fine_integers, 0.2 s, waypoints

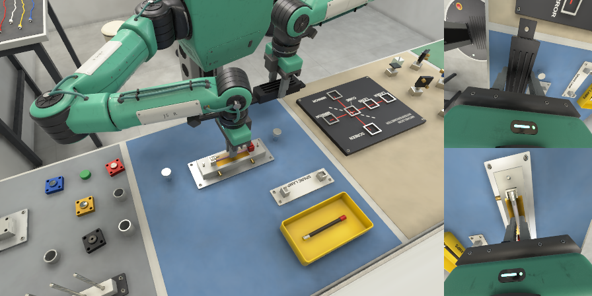R 492 -258 58, -1 0 -100, -99 17 1, 8. L 417 -42 122, 0 0 -100, 99 -17 0, 44. Base. Camera 832 -506 606, -52 33 -79, 55 83 -1
49226,-25755,5782,20194,-24015,-114,809,41682,-4243,12162,-23977,-20256,-29,4374,0,0,0

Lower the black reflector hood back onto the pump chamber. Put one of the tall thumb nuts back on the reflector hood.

49174,-25729,5674,20180,-24011,-135,1609,41676,-4244,12217,-23984,-20265,-30,3776,0,1,3
